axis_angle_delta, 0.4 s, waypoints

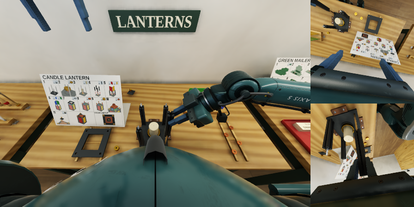R 311 -59 253, 1 70 -72, -100 1 0, 22. L 462 250 493, 0 0 -100, 0 100 0, 110. Base. Head 0 49. Camera 108 0 565, 66 0 -75, 0 -100 0

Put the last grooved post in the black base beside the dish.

right position: 0.0 -0.1 -5.9; rotation: 0.86 -0.05 0.51 0.4; gripper: 0.0
left position: 0.0 0.0 -0.1
base: 0.0 0.0 0.0
